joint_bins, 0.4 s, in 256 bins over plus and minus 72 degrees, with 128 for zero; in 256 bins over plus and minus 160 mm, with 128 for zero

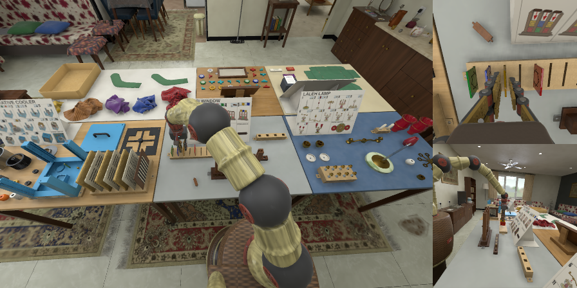R joints -36 40 26 67 1 47 31, 572 410 69, 0 0 -100, 7 -100 0, 16. Torso joints 230. Base. Camera 5 199 915, 58 0 -81, 1 -100 1

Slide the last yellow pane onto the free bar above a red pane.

128 128 128 128 128 128 128 0 128 128 128 128
